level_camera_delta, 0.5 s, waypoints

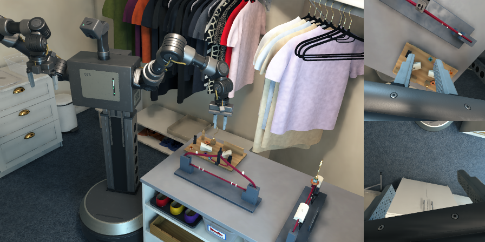R -630 650 1394, 0 100 0, 99 0 -17, 110. L 222 798 1327, 3 100 -4, -95 4 32, 34. Base. Camera 1111, 2 51 86, 100 -4 0

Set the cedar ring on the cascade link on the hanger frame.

L493524644499465499511 B500500500
